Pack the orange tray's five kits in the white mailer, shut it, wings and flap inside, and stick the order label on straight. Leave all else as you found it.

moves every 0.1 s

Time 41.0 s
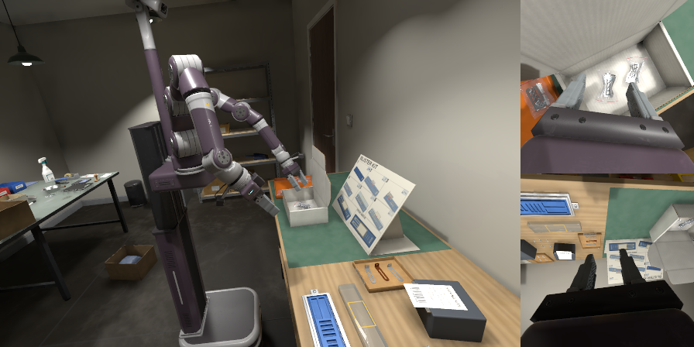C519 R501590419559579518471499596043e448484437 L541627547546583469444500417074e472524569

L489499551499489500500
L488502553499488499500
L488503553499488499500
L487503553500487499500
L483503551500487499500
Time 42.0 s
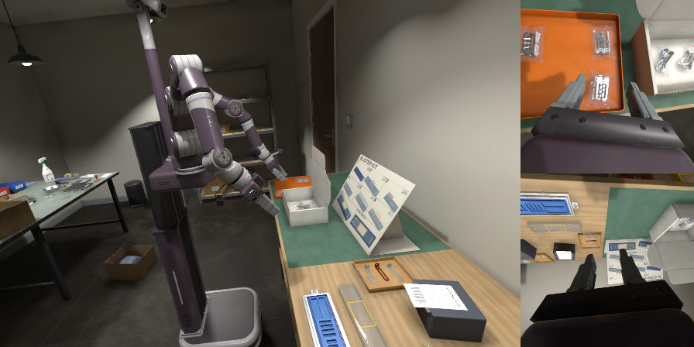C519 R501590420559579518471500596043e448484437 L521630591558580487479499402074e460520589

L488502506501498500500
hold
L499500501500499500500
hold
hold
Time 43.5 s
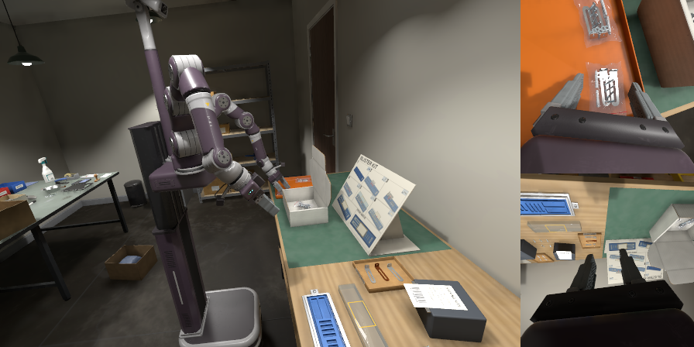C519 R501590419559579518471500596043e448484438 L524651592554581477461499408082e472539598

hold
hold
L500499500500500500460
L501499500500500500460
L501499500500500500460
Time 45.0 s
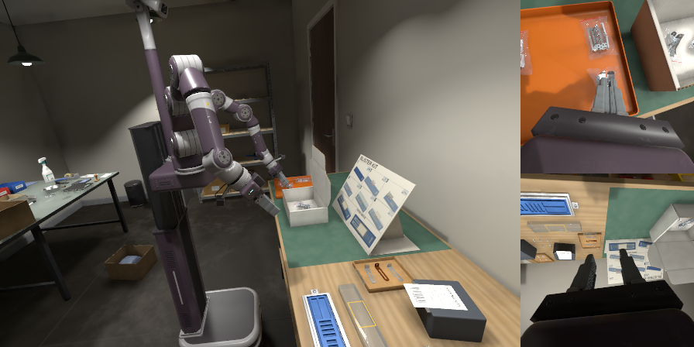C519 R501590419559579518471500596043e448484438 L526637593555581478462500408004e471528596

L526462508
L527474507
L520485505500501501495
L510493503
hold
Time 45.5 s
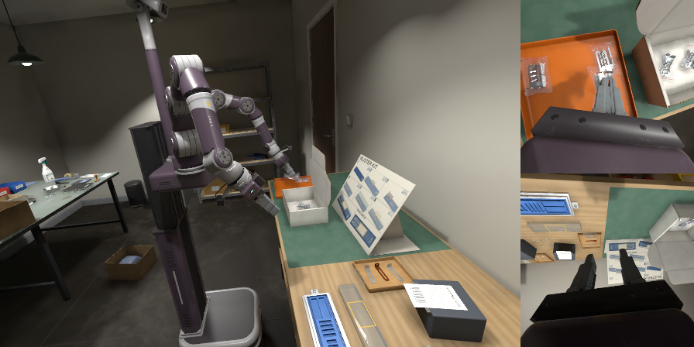C519 R501590420559579518471500596043e448484438 L536628595554581477461500408002e475519597

hold
hold
L501498492499501499500
L504497481499504499500
L508495467500508499500
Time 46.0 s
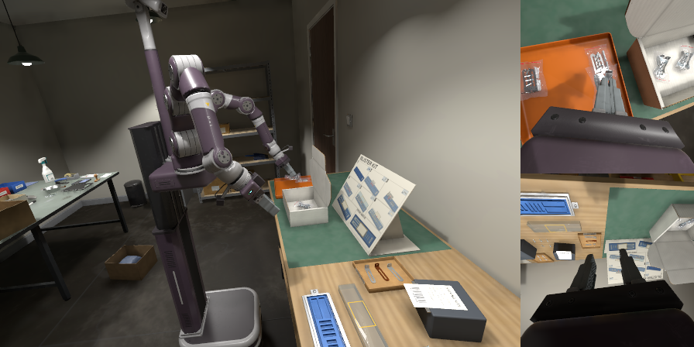C519 R501590420559579518471500596043e448484438 L537627592554580475459500409001e475519595

L511493454500511499500
L510492446500512499500
L507492444499513499500
L504493443499513499500
L502494443499513499500
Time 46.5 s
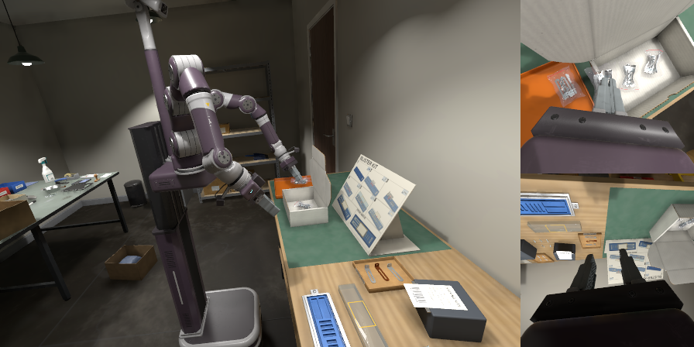C519 R501590419559579518471500596043e448484438 L541624562548580464439501421001e479517582

L502495443499513499500
L501495443498513500500
L501498443498513500500
L501503447499512499500
L502522463499508499500
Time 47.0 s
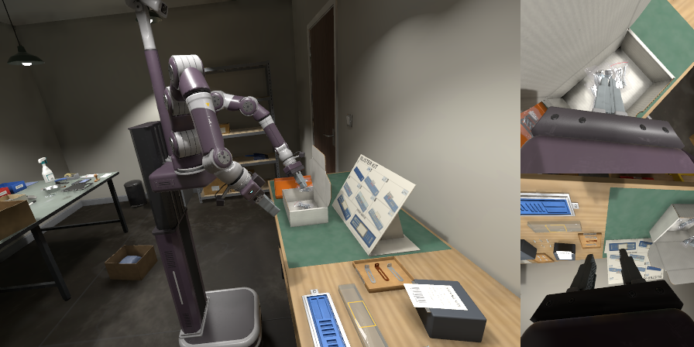C519 R501590419559579518471500596043e448484438 L543624533539579454423500436002e483519567

L502540479499504499500
L502548491
L502543497
L501532500
L499521501500500500540
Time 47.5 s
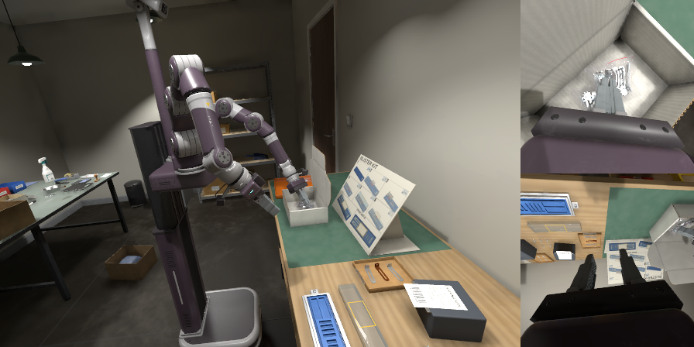C519 R501590419559579518471500596043e448484438 L544645528538579452422500438004e487539563

L498512501500500500540
L499505502500500500540
L499501502500500500520
hold
hold
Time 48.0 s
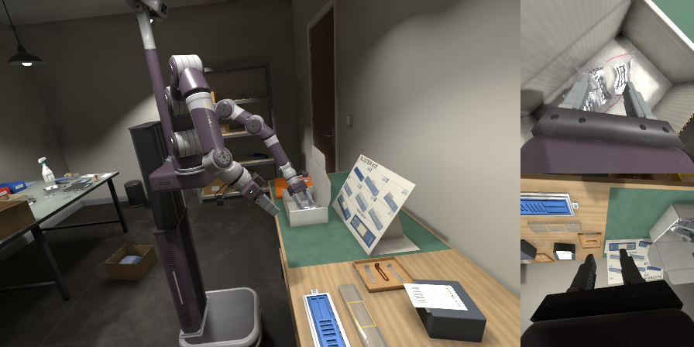C519 R501590419559579518471500596043e448484438 L544648528538579452422500438062e487542563

hold
hold
hold
hold
L499492502
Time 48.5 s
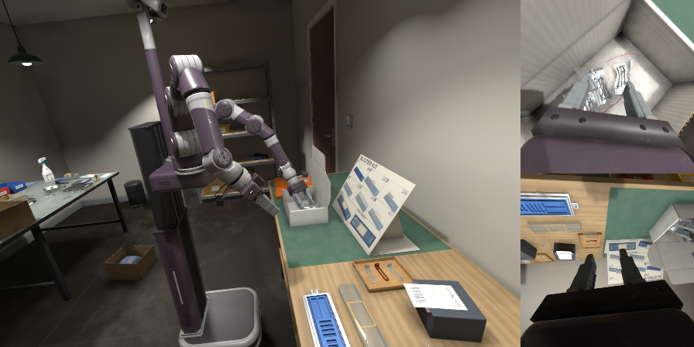C519 R501590419559579518471500596043e448484438 L544647528538579452422500438062e487542563

L498482503
L497468504500499499500
L496458506500499499512
L497455514499497500500
L499460524499493500500
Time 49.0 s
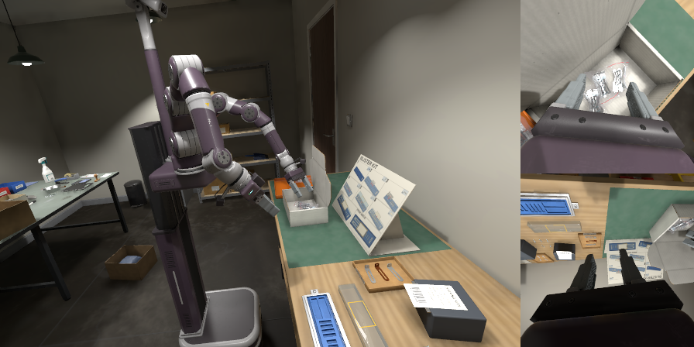C519 R501590419559579518471500596043e448484438 L543629533541578453424500435074e484527565

L501478537499488500500
L504493546499484500500
L505501551499482500500
L506502552500481500500
L505502553500481500500
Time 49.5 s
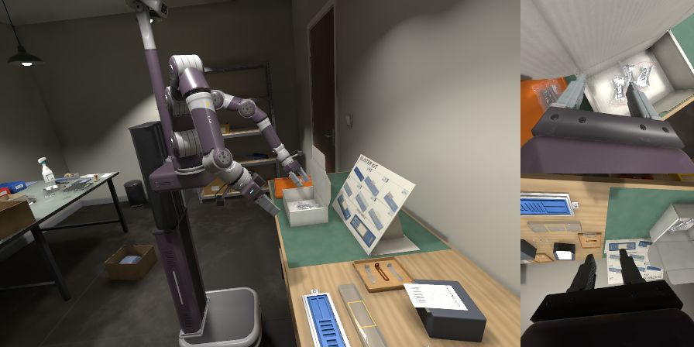C519 R501590419559579518471500596043e448484438 L546626557553578466446500416074e480522575

L505501553500481499500
L505501553500481499500
L505503552501482499500
L507505551501482499500
L509506548500482499500
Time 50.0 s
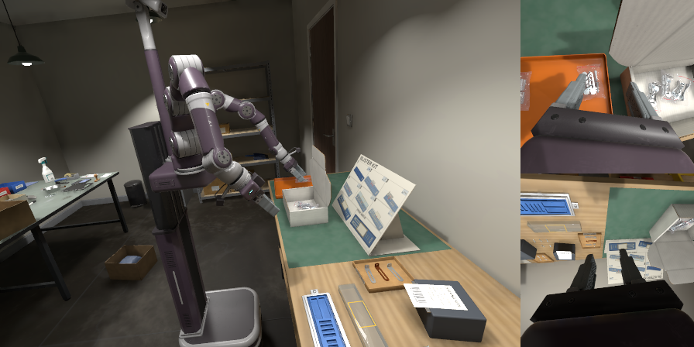C519 R501590419559579518471500596043e448484438 L549628583562577484476500403074e477525585

L510505537500486500500
L508504524501491500500
L504502513501495500500
hold
L500499501
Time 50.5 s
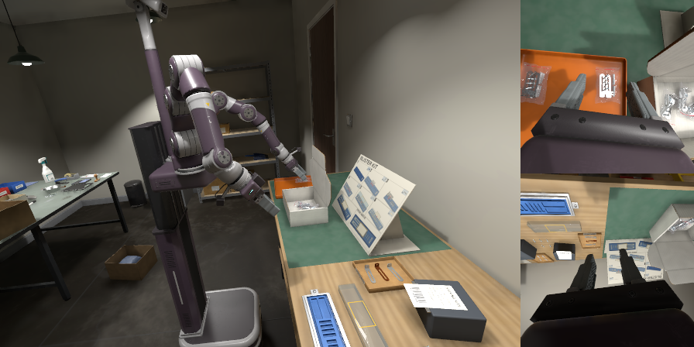C519 R501590419559579518471500596043e448484438 L552630591563577492487500401074e478528588

hold
hold
L501506500
L503514500
L507527500
L510535500
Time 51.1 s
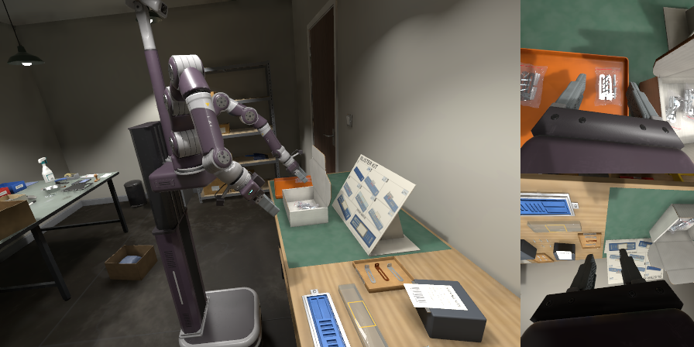C519 R501590419559579518471500596043e448484438 L554636591563577492487500401074e480534588

L509535499
L507529500
L506522500
L504515500
L501507500
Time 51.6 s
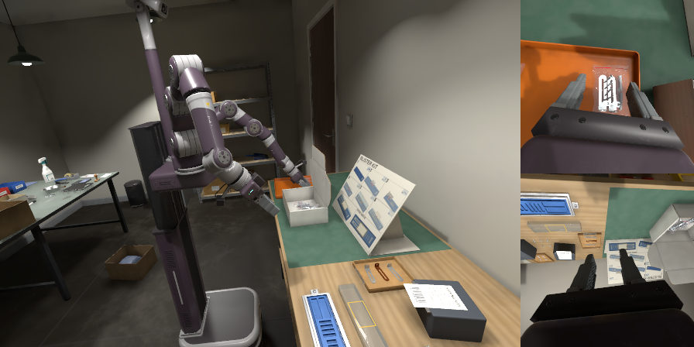C519 R501590419559579518471500596043e448484438 L559651591563577492487500401074e483549588

hold
hold
hold
L500500501500500500460
L501500501500500500460
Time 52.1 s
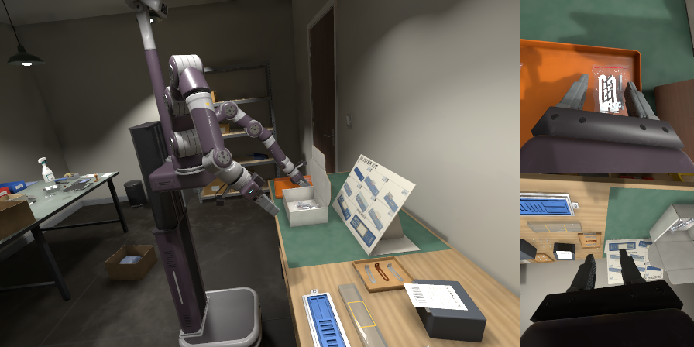C519 R501590419559579518471500596043e448484438 L559651591563577492487500401051e483550588

L501499500500500499460
L501499500500500499490
L501499500500500500490
L501499500500500500490
L500499500500500500491
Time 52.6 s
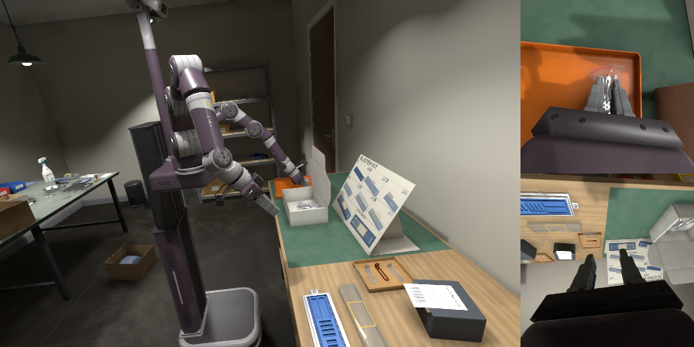C519 R501590419559579518471500596043e448484438 L560651591564577492487500401010e484550588

L500498500500500500491
L499491501500500500495
L498482501
L494467501
L490456502
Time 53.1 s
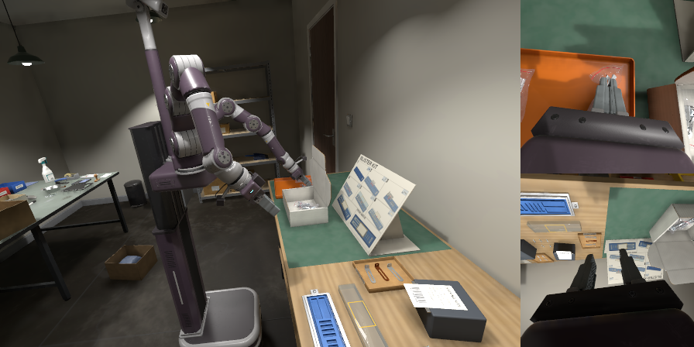C519 R501590420559579518471500596043e448484438 L559641591564577492487500401004e483543588

L479456504
L469463505500501500490
L470474505
L479485504
L489494503
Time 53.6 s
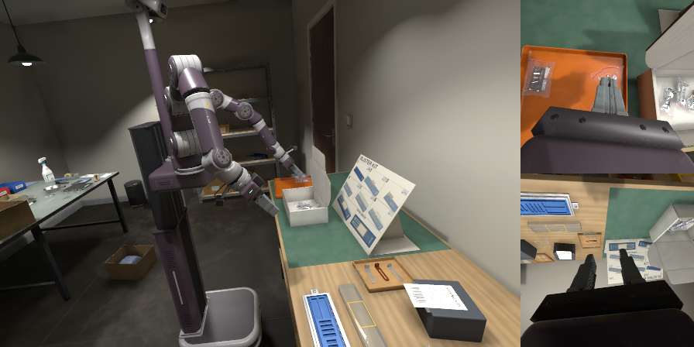C519 R500590419559579518471500596043e448484437 L547627593564576492487501401003e473526588

hold
hold
hold
L497498493500502500500
L495496484500506500500
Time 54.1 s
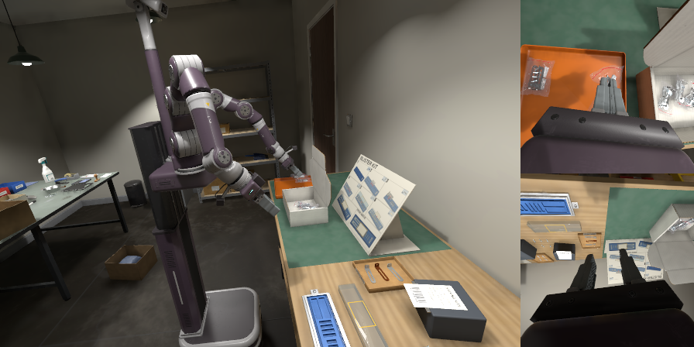C519 R501590420559579518471500596043e448484438 L546627591563577490485500401003e473525588

L492495472500511500500
L489494461500516501500
L489493455500518501500
L490494453499519501500
L492496453499519501500
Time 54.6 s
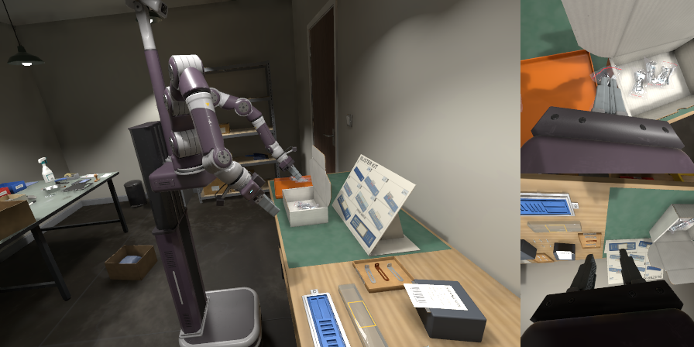C519 R501590419559579518471500596043e448484438 L542624570557578474457501410003e473520582

L494497453499519501500
L495497453500519500500
L494497453500520500500
L494496453500520500500
L494496453499519501500
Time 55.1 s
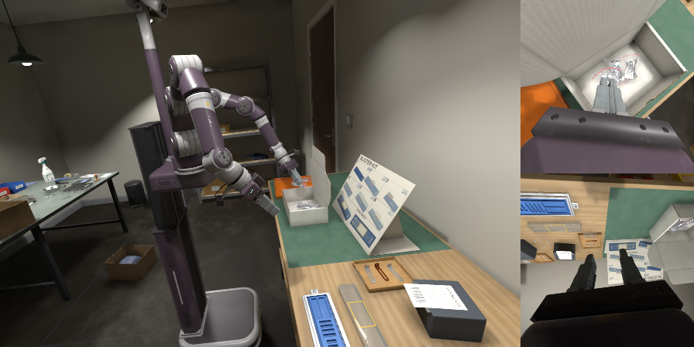C519 R501590419559579518471500596043e448484438 L539623545545578457429501429003e478518573

L494497453499519501500
L494498454500519500500
L494500453500519500500
L495506456500517500500
L497524468500512500500
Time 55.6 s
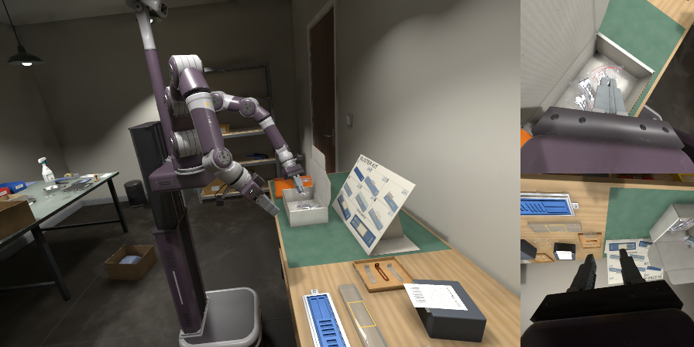C519 R501590419559579518471500596043e448484438 L537625522528579446411501455003e483520562

L500540481499506500500
L501546491499502500500
L502540497
L500531500
L499521500500500499540
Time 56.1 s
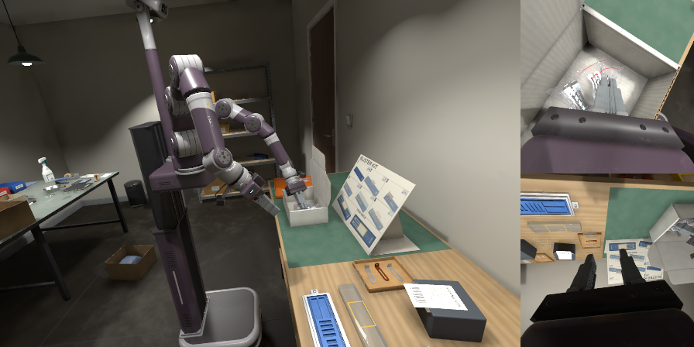C519 R501590419559579518471500596043e448484438 L538645517526579444409500458003e487539559

L499511501500500499540
L499505501500499500540
L499502502500499500523
L500499501
hold
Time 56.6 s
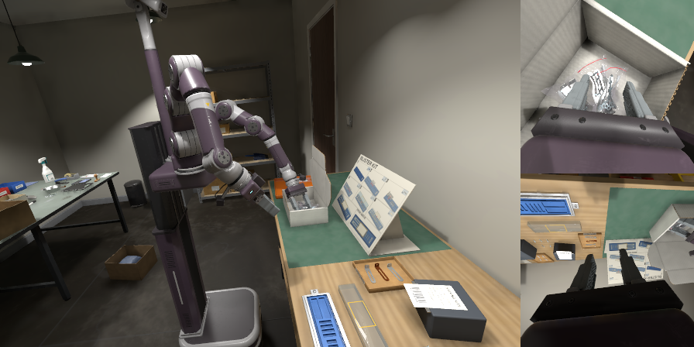C519 R501590419559579518471500596043e448484438 L538647517526579444409500458062e487543559

hold
hold
hold
hold
L499492502
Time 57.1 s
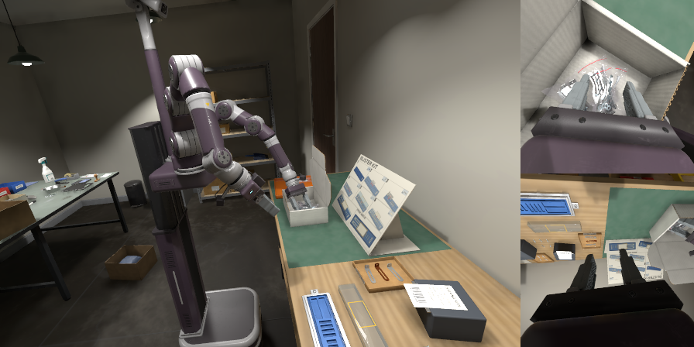C519 R501590419559579518471500596043e448484438 L537647517526579444409500458062e487543559

L498482503
L497468505
L496458508500500500512
L498456517500497500500
L500463529500493501500
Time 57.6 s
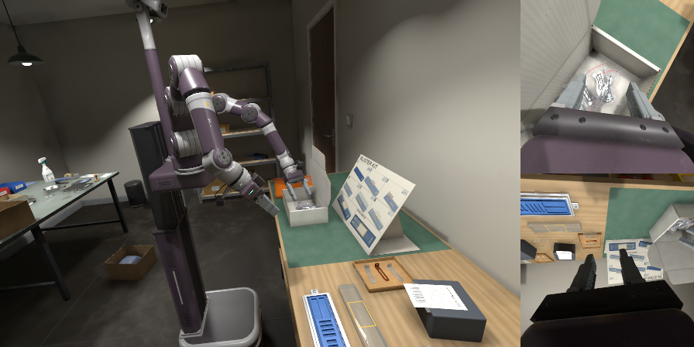C519 R501590419559579518471500596043e448484438 L537629523529579445411501455074e485527561

L503478541499488501500
L505492551499485500500
L506500555499483500500
L506501556500482500500
L505501557500482500500
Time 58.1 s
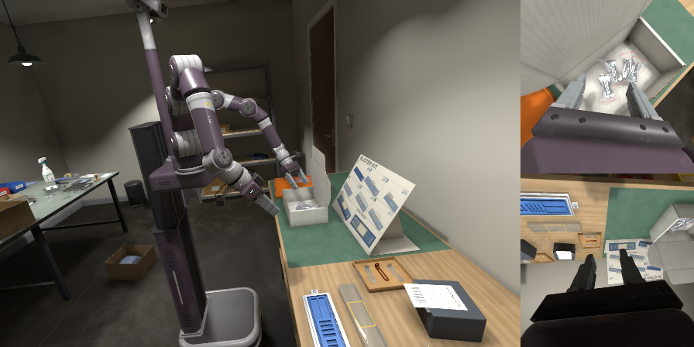C519 R501590419559579518471500596043e448484438 L540626549543578454427500431074e481521574

L505501556500482499500
L506501556500482499500
L506501557500482499500
L506501557500482500500
L505502557500482500500
